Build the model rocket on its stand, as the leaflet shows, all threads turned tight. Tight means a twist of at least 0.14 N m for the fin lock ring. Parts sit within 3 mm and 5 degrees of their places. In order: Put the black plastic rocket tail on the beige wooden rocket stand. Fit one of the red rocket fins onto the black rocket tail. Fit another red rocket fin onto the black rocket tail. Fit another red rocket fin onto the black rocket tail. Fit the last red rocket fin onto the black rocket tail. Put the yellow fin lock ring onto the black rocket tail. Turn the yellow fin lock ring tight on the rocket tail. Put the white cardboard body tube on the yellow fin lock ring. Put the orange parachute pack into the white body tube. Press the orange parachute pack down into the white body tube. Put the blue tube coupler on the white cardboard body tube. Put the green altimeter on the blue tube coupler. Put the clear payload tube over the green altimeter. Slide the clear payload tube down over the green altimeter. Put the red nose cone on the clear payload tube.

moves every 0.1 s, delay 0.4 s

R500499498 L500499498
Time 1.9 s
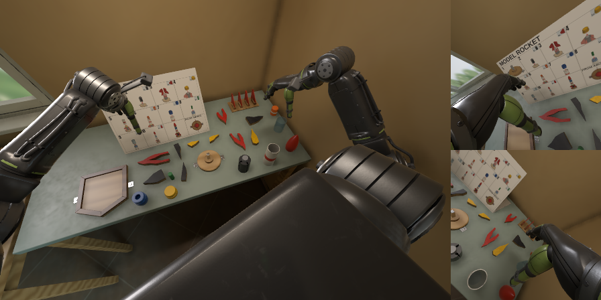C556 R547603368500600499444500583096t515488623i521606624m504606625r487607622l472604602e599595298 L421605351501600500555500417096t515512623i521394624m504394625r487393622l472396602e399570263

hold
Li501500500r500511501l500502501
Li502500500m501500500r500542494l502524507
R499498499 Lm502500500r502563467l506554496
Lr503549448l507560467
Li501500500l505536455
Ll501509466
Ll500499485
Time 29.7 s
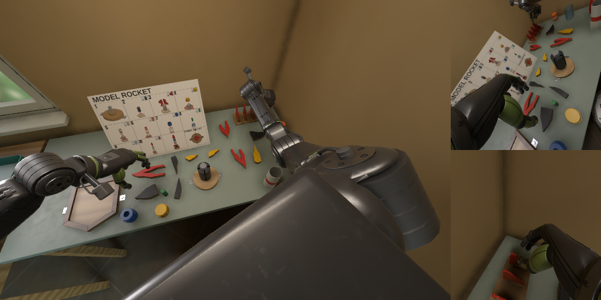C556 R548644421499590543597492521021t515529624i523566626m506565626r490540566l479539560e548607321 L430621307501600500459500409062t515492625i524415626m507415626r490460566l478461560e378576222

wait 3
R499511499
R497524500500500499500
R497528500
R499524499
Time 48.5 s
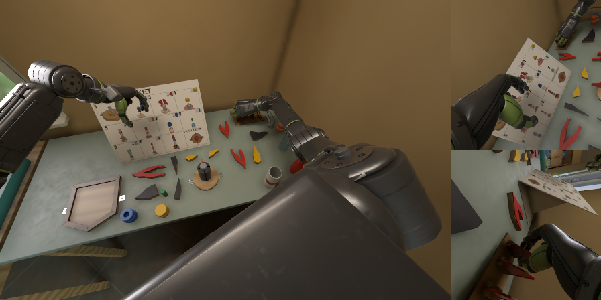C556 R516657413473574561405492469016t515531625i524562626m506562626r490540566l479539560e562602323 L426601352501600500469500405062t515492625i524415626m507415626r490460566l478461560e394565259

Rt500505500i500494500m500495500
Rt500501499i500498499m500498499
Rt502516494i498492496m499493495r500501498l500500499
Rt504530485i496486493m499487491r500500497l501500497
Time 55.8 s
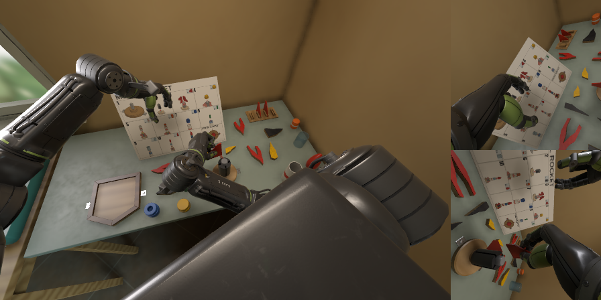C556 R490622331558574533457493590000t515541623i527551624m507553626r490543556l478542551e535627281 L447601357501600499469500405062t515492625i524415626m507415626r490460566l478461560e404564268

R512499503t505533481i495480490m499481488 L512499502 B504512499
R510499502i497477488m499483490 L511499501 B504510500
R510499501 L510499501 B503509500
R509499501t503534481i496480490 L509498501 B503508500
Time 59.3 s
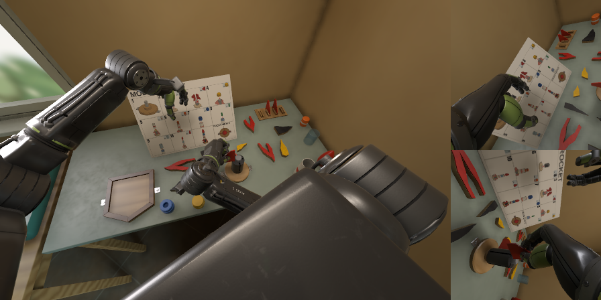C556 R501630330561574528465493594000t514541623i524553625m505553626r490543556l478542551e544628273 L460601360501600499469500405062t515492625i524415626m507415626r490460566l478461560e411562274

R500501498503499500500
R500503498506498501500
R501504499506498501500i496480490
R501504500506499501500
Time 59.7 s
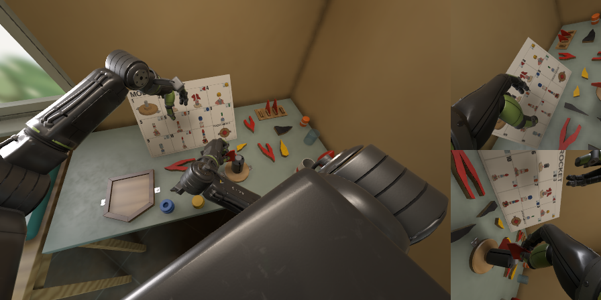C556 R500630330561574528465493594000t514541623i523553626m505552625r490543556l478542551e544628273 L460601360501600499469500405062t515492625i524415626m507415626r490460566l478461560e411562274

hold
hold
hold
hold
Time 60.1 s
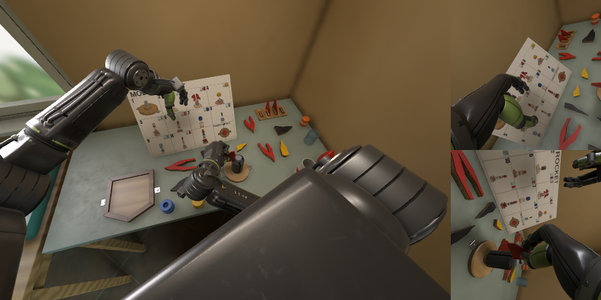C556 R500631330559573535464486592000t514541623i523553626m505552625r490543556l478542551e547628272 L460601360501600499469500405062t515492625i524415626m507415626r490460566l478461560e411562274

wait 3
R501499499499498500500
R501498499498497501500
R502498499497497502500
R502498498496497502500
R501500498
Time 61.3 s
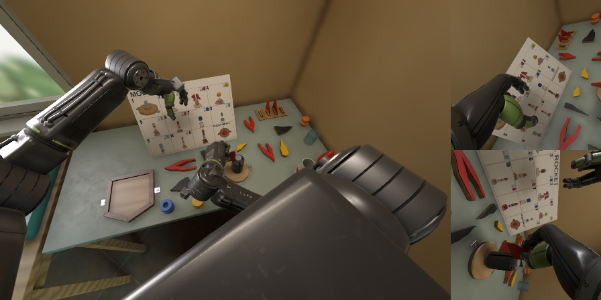C556 R501632330556575536459487591000t514541623i522553626m505552625r490543556l478542551e551628272 L459601360501600499469500405062t515492625i524415626m507415626r490460566l478461560e411562274

R500503499
hold
hold
hold
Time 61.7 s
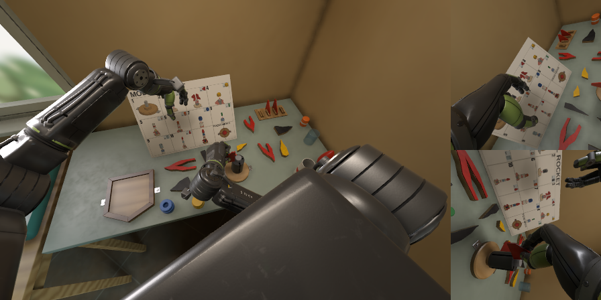C556 R501633330555575535459488590000t514541623i522553626m505552625r490543556l478542551e551628271 L459601360501600499469500405062t515492625i524415626m507415626r490460566l478461560e411562274

Rt504532483i496479489m499481488
hold
hold
hold
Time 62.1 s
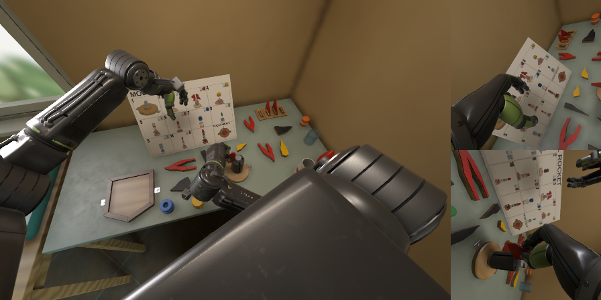C556 R501634330556575535459488590000t514541623i522553626m505552625r490543556l478542551e552628271 L459601360501600499469500405062t515492625i524415626m507415626r490460566l478461560e411562274

R500502499i495481490m498480487
R500506499
R500509499
R500511498t505533482i494483491
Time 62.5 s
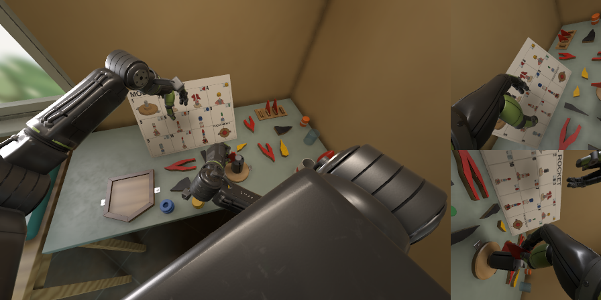C556 R501634330556575535459488590000t514541623i523552625m507552625r490543556l478542551e552628271 L459601360501600499469500405062t515492625i524415626m507415626r490460566l478461560e411562274

R500514498
R500516499
R500516499
R500515499
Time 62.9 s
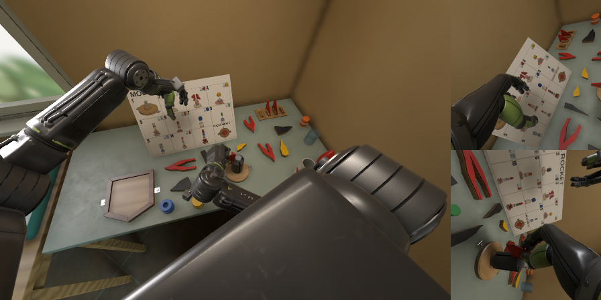C556 R501638331556575535459488591000t514540623i525551625m506552625r490543556l478542551e553628271 L459601360501600499469500405062t515492625i524415626m507415626r490460566l478461560e411562274

R500513499
R500510499
R499508499
R499505499
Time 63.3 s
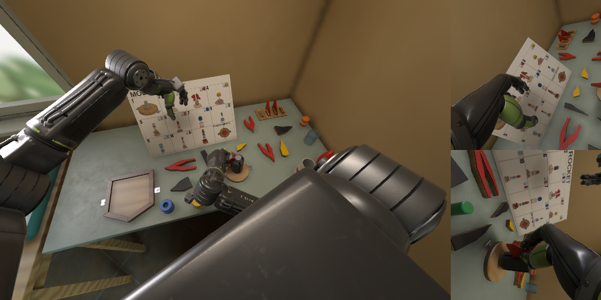C556 R501645330556575535459488591000t515540623i525551625m506552625r490543556l478542551e555628269 L459601360501600499469500405062t515492625i524415626m507415626r490460566l478461560e411562274

R500502499
hold
hold
hold
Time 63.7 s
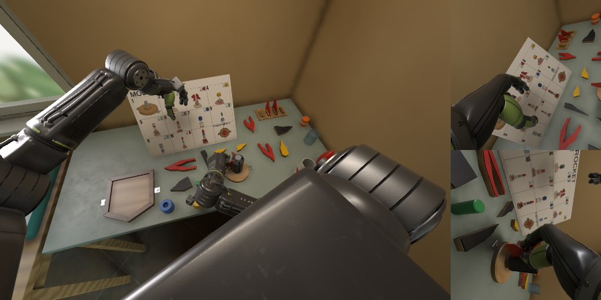C556 R501650331556575535460488591000t515540623i525552625m506552625r490543556l478542551e556627268 L459601360501600499469500405062t515492625i524415626m507415626r490460566l478461560e411562274

hold
R499499499500501500500
R499499500500503500500t505533482i494482490
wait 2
Ri495480489
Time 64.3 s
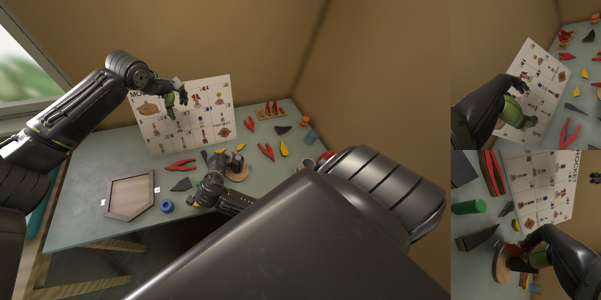C556 R501650331556575535460488591000t515540623i525552625m506552625r490543556l478542551e556627268 L459601360501600499469500405062t515492625i524415626m507415626r490460566l478461560e411562274

hold
hold
Rt502518493i497490496m499490495
Rt499500500i499500500m500499500
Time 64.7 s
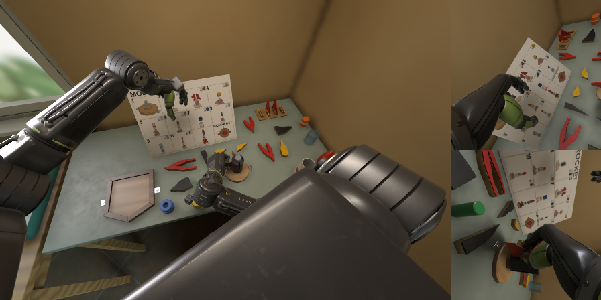C556 R501650331557575534462488592000t514541623i523552625m506552625r490543556l478542551e554628268 L459601360501600499469500405062t515492625i524415626m507415626r490460566l478461560e411562274

Rt500498500i499503500m500502500
Rt500497500i499504500m501504500
Rt500491500i499510500m500512500r500499502l500499501
Rt501489500i500511500m500512499r500500504l501498505
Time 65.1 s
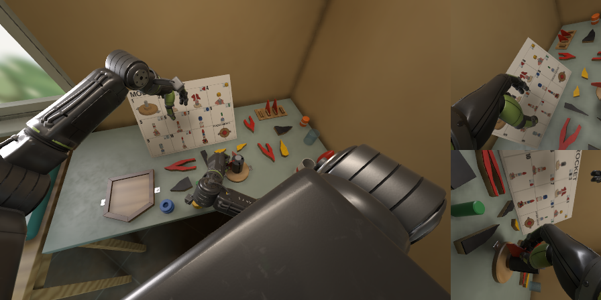C556 R501650331557575534462488592000t514540624i525552625m505552625r490543556l478542551e554628268 L459601360501600499469500405062t515492625i524415626m507415626r490460566l478461560e411562274

Rt501493500i500508500m500507499r500499504l500499503
Rm501502500r501497504l501499505
Rr500498504l500500503
Rr500499505
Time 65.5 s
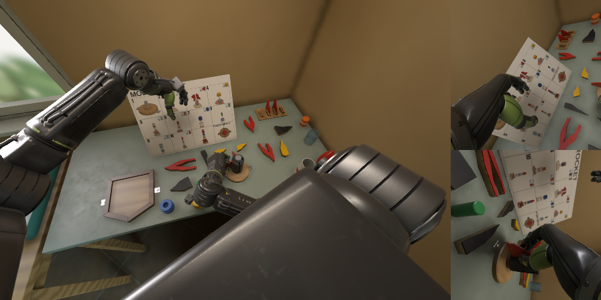C556 R501650331556575534462488592013t514533624i523560625m506561626r490542557l478542552e554628268 L459601360501600499469500405062t515492625i524415626m507415626r490460566l478461560e411562274

R500494499l500500502e500500505
R500484499
R500474499
R500468499500501500500l501499501
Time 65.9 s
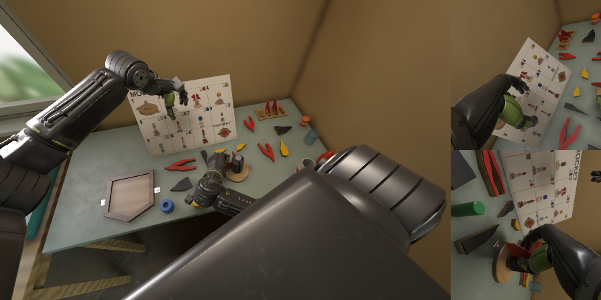C556 R501650331556575534462488592022t515528624i524565625m506565625r490540563l478540557e554628268 L459601360501600499469500405062t515492625i524415626m507415626r490460566l478461560e411562274

R505466505499505504500
R512468517497511509500
R520473528496515513500
R527478537496518516500e488499520
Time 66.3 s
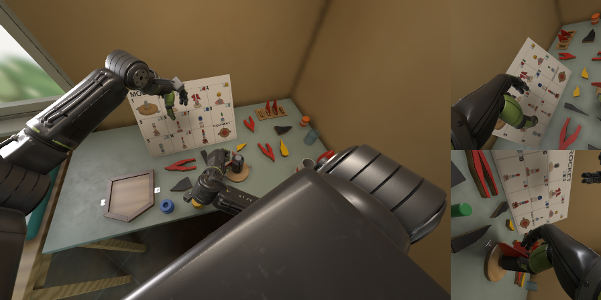C556 R501642331556575534462488592022t515528624i524565625m507565625r490540566l478540559e554628269 L459601360501600499469500405062t515492625i524415626m507415626r490460566l478461560e411562274

R530484541497519517500e490498522
R532487543499520517500e491498521
R532490542501519517500e492497520
R531492541502519517500e492496520
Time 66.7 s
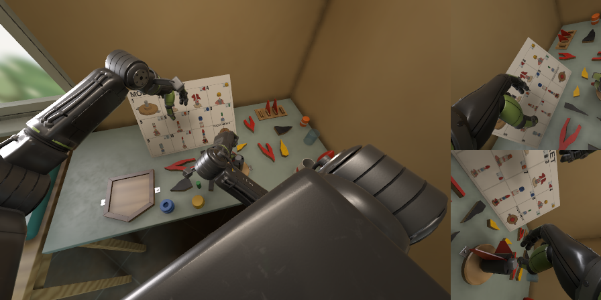C556 R507630339549585521480488597022t515528624i524565625m507565625r490540566l479539559e548628274 L459601360501600499469500405062t515492625i524415626m507415626r490460566l478461560e411562274

R532494541503519517500e493496520
R532496541505519517500e502494522
R532498541506520517500e515492525
R533498541507520516500e513492522
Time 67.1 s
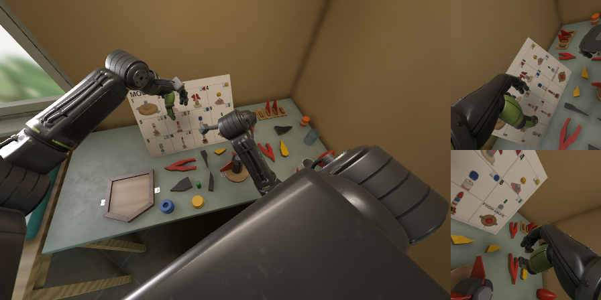C556 R520626358529596507513489599022t515528624i524565625m507565625r490540566l479539559e544627282 L460601360501600499469500405062t515492625i524415626m507415626r490460566l478461560e411562273

R533499541509519515500e502494517
R531500540510519515500e495495514
R531502539511519514500e494495514
R531503539513520513500e494494514
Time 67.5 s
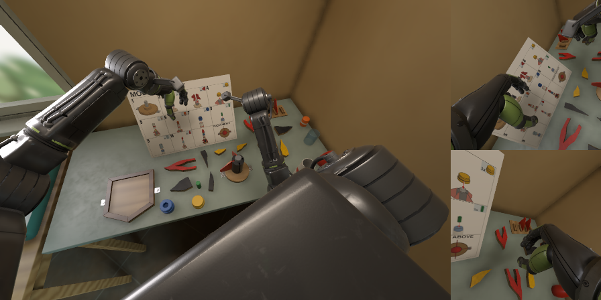C556 R533625376505600508544490589022t515528624i524565625m507565625r490540566l479539559e545624292 L459601360501600499469500405062t515492625i524415626m507415626r490460566l478461560e411562273

R530506538513520512500e495494513
R530507538514519511500
R529510538515519509500
R528512537516519508500
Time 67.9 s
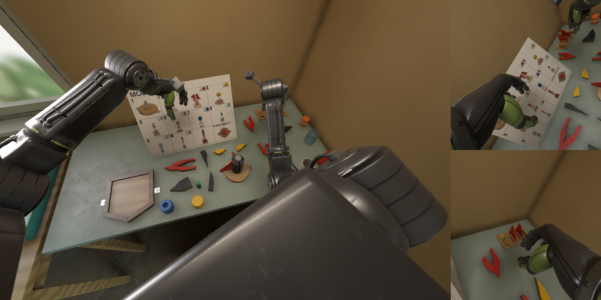C556 R547626395487596524569492572022t515528624i524565625m507565625r490540566l479539559e544622299 L459600360501600499469500405062t515492625i524415626m507415626r490460566l478461560e411562273

R526517535516519507500
R524523533517520506500
R517527524515516504500
R507527511510510502500
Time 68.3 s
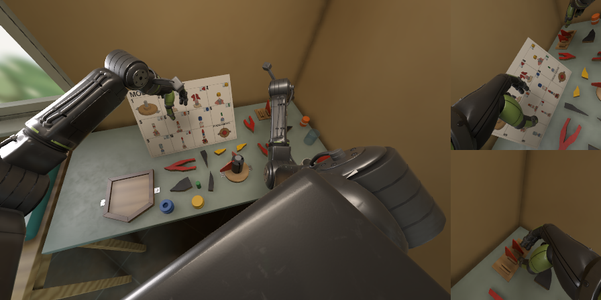C556 R560630413482586547588493546022t515528624i524565625m507565625r490540566l479539559e542618306 L459600360501600499469500405062t515492625i524415626m507415626r490460566l478461560e410562273

R501520502505506500500
R499508499502502500500
hold
hold
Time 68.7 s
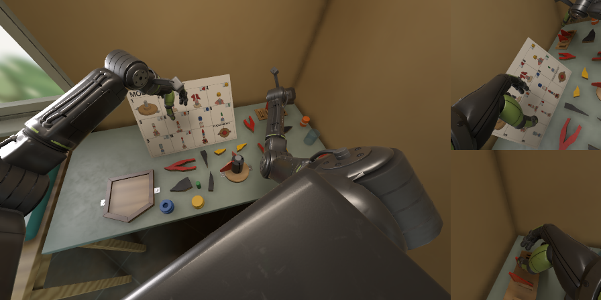C557 R570640426490572568598494521022t515528624i524565625m507565625r490540566l479539559e539614312 L459600360501600499469500405062t515492625i524415626m507415626r490460566l478461560e410562273

R499499499500500499500
hold
hold
hold
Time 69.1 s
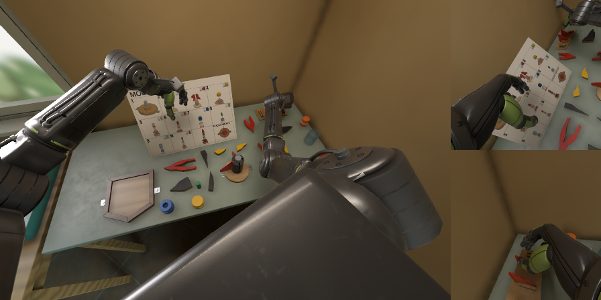C556 R570644427491570571598494517022t515528624i524565625m507565625r490540566l479539559e538614312 L459600360501600499469500405062t515492625i524415626m507415626r490460566l478461560e410562273

hold
R500498498
R499505498
R499517497
R499525497
R499526498
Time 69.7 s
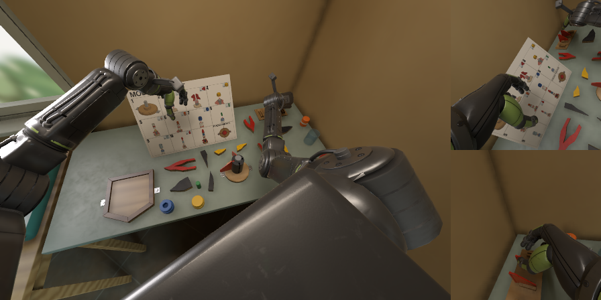C556 R570644427492570571598494517022t515528624i524565625m507565625r490540566l479539559e538614312 L459600360501600499469500405062t515492625i524415626m507415626r490460566l478461560e410562273

R499519498
R500508498
hold
hold
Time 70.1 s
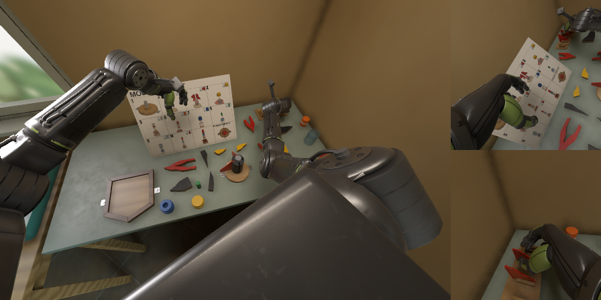C556 R569652427492570571598494517022t515528624i524565625m507565625r490540566l479539559e539614312 L459600360501600499469500405062t515492625i524415626m507415626r490460566l478461560e411562273

hold
hold
hold
R500497499
hold
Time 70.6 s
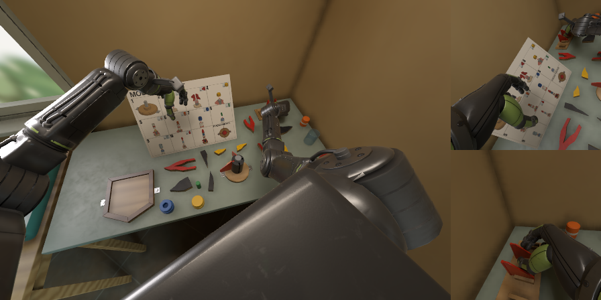C556 R569656427492570571598494517022t515528624i524565625m507565625r490540566l479539559e539614312 L459600360501600499469500405062t515492625i524415626m507415626r490460566l478461560e410562273

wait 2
R499498498t500504500i500496500m500495500
hold
Ri500496500m500495500
Rt500503500i500496500m500495500
Rt500503500i500496500m500495500
Rt500503500i500495500m500495500
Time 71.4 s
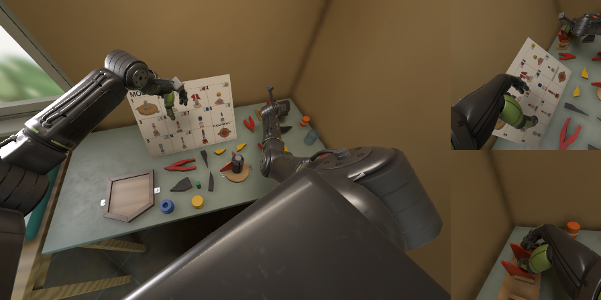C556 R569656427492570571598494517020t515529624i524564625m507564625r490540566l479539559e539614313 L459600360501600499469500405062t515492625i524415626m507415626r490460566l478461560e410562273

Rt500503500i500495500m500495500
Rt499503500i500495500m500495500
Rt499503501i500495500
Rt500504500i500496500m500500499
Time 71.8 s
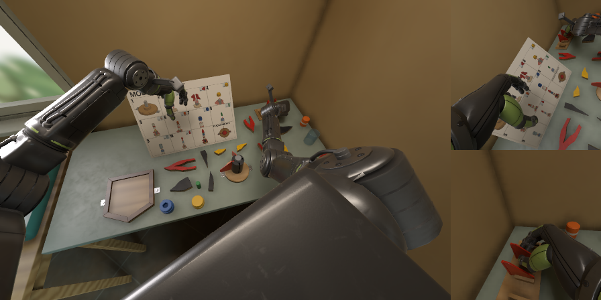C556 R569656427492570571598494517010t515533624i524559625m507557625r490540566l479539559e539614312 L459600360501600499469500405062t515492625i524415626m507415626r490460566l478461560e410562273

Rt501506498i499497499m499495498
R500497499t503521491i497491496m498488494r500501498l500500498
R500487498t504533482i496484491m498482489r500500497
R500475497t505536480i496482490m499481488r500500497l501500497
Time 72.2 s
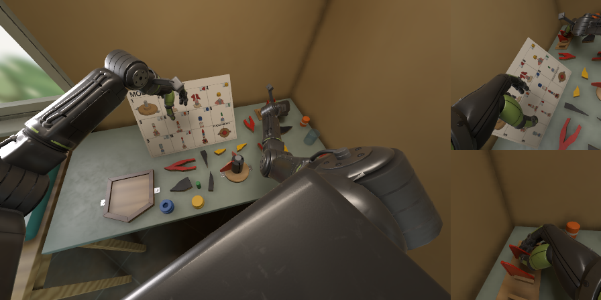C556 R569656427492570571598494517001t515536624i524553626m507553626r490540566l479539559e539614312 L459600360501600499469500405062t515492625i524415626m507415626r490460566l478461560e410562273

R498468494501495500500i498480489r500500497
R496465489500489500500i500478489r500500497l501501498e510510484
R493467479500485500500i497479489r500500497l500500498e518515475
R489471471500483500500t503534481r500500497l500500498e522516469
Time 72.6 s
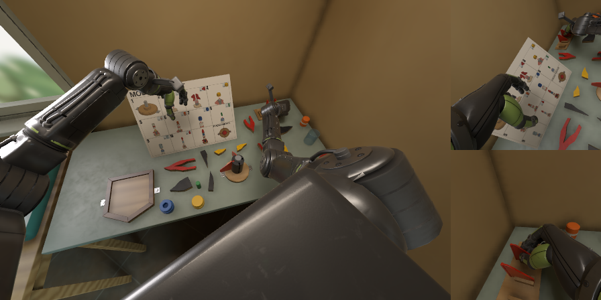C557 R569654426492570571598494517000t515539623i521552625m505551625r490540564l479539558e539614312 L459600360501600499469500405062t515492625i524415626m507415626r490460566l478461560e410562273

R485476466500482500500
R483479465501481500500i495481491r500501497l500501498
R482483464500481500500
R483485463500482500500
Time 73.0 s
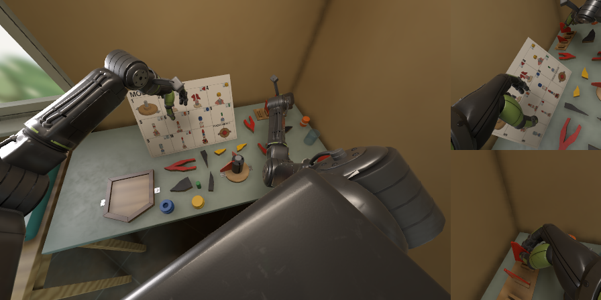C556 R567641422482570569595494530000t516540623i523552625m506550625r490540561l479540555e542619305 L459600360501600499469500405062t515492625i524415626m507415626r490460566l478461560e411562273

R483486463500482500500i496480490r500501499l500501499
R483488462500481500500e535498470
R482489462500481501500e536495471
R482490462500482501500t503534481i495481490r499501499e534492472
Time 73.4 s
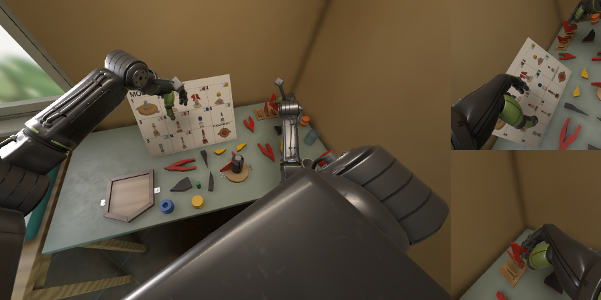C556 R559632407464570562583493555000t516540623i522552625m506551625r490541557l479540552e553624290 L459601360501600499469500405062t515492625i524415626m507415626r490460566l478461560e410562273

R483491463500482500500e532490474
R483492463500482500500
R483493463500482500500
R482493462500481500500
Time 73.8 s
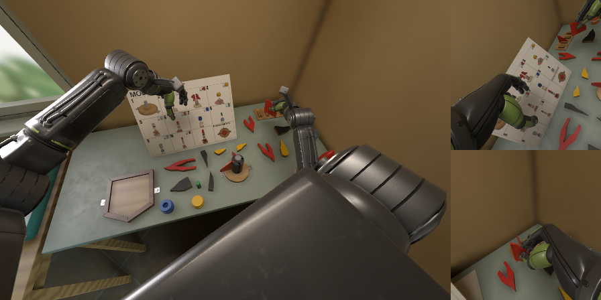C556 R550627390449570550565493576000t516540623i524552625m506551625r490542557l478541551e566624276 L459601360501600499469500405062t515492625i524415626m507415626r490460566l478461560e410562273

R481494462500481501500
R481495463500482501500
R482496463500482500500
R481497462500482500500
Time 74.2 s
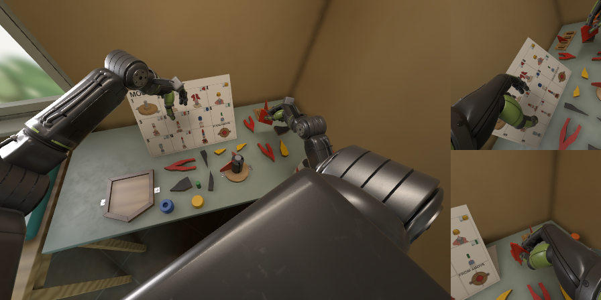C556 R542624374438570534542493591000t516540623i523552625m506551625r490542556l478542551e579619265 L459600360501600499469500405062t515492625i524415626m507415626r490460566l478461560e410562274

R481499462500482500500t502534481r500501500
R481502463500482500500
R483506468500484500500
R486511473500486501500
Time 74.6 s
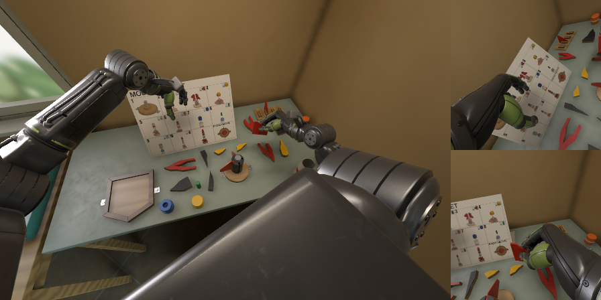C556 R533622357431570516515493599000t516540623i523552625m506551625r490542556l478542551e589612256 L459600360501600499469500405062t515492625i524415626m507415626r490460566l478461560e410562274

R491516484500491501500
R497518494500496500500
R499512498
hold
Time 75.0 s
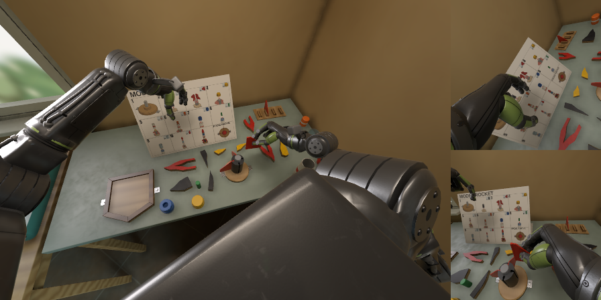C556 R525623341429571498489493599000t515540623i523552625m506551625r490543556l478542551e597604251 L459600360501600499469500405062t515492625i524415626m507415626r490460566l478461560e410562274

R500499499
hold
hold
Rt501534481
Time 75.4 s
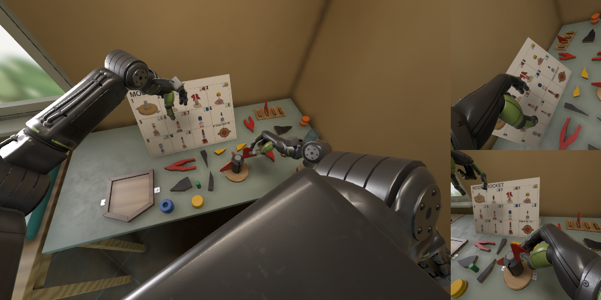C556 R523630336429570491481493598000t515540623i523552625m506551625r490543556l478542551e598603250 L459600360501600499469500405062t515492625i524415626m507415626r490460566l478461560e410562274

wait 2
R500499499503500500500
R499500499505500501500
R499501499506500502500
R499501499506500502500
hold
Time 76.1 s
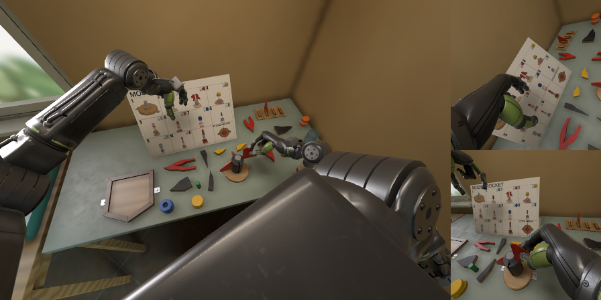C556 R523630337429570491481493598000t515540623i523552625m506551625r490543556l478542551e598603250 L459600360501600499469500405062t515492625i524415626m507415626r490460566l478461560e410562274

hold
hold
hold
hold
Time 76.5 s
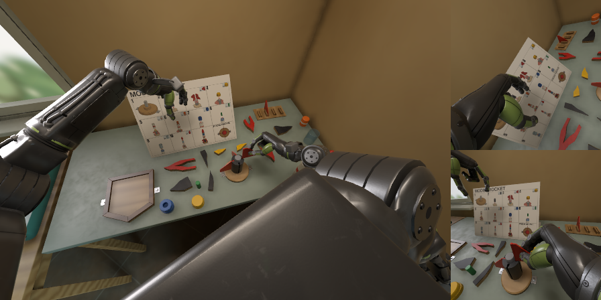C556 R523631337428569497481484597000t515540623i523552625m506551625r490543556l478542551e596603247 L459600360501600499469500405062t515492625i524415626m507415626r490460566l478461560e410562274

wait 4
R499500498t500533481m498482489
R498500498500499500500
R499499499
hold
hold
R500499499499502499500
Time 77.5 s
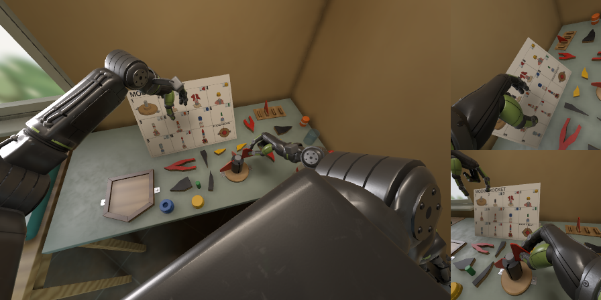C556 R522631337428569497481484597000t515540623i523551625m507551625r490543556l478542551e596603247 L459600360501600499469500405062t515492625i524415626m507415626r490460566l478461560e410562274

R500499499498503499500
R499500499
R499502499499500500500
R500504499
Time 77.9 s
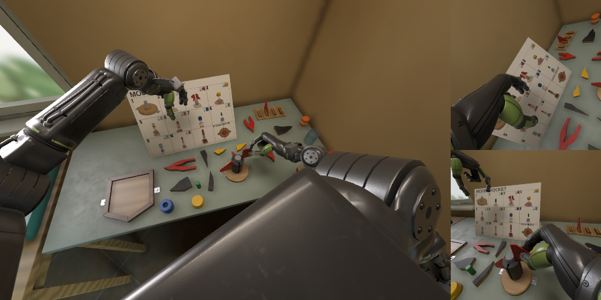C556 R522631337428569497480484597000t515540623i523551625m507551625r490543556l478542551e597603248 L459600360501600499469500405062t515492625i524415626m507415626r490460566l478461560e410562274

R500504499
hold
hold
hold
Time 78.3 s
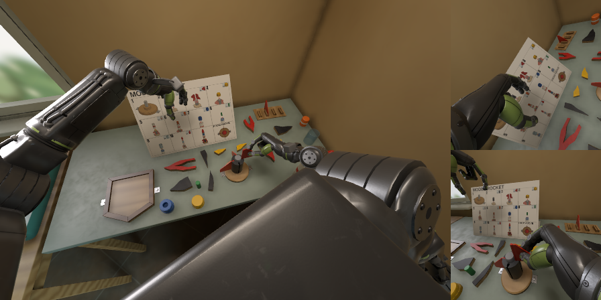C556 R522632337428570496482487597000t514540623i523551625m507551625r490543556l478542551e596604248 L459600360501600499469500405062t515492625i524415626m507415626r490460566l478461560e410562274

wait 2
R499502498
R499506498500501500500
R499509499
R499511499
R500513499
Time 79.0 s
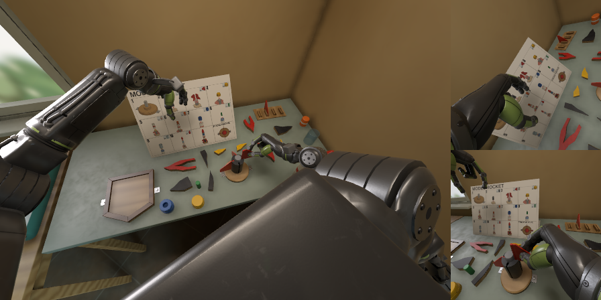C556 R522633337428570497482487597000t515540623i523551625m507551625r490543556l478542551e596604248 L459600360501600499469500405062t515492625i524415626m507415626r490460566l478461560e410562274

R500515498
R500516498
R500515499
R499513499
